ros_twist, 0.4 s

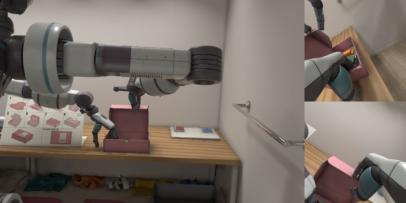R 601 -431 1016, 41 0 -91, 91 0 41, 31, tips 22 32 153, 30 84 154, 6 84 154. L 561 -276 826, -1 8 -100, -12 99 8, 48, tips 21 -24 153, 30 -92 155, 6 -92 154. Base. Camera -953 -530 1329, 98 1 -17, 1 -100 3

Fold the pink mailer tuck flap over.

right_twist: {linear: {x: 0.024, y: 0.001, z: 0.108}, angular: {x: 0.02, y: 0.68, z: -0.01}}
right_gripper: {position: 0.032}
right_thumb: {thumb_x: -0.004, thumb_y: -0.025, thumb_z: 0.004}
right_index: {index_x: 0.000, index_y: 0.016, index_z: 0.004}
right_middle: {middle_x: 0.000, middle_y: 0.012, middle_z: 0.003}
left_twist: {linear: {x: 0.000, y: 0.000, z: 0.000}, angular: {x: 0.00, y: 0.00, z: 0.00}}
left_gripper: {position: 0.054}
left_thumb: {thumb_x: 0.000, thumb_y: 0.000, thumb_z: 0.000}
left_index: {index_x: -0.001, index_y: 0.003, index_z: 0.000}
left_middle: {middle_x: 0.000, middle_y: 0.000, middle_z: 0.000}
cmd_vel: {linear: {x: 0.000, y: 0.000}, angular: {z: 0.000}}
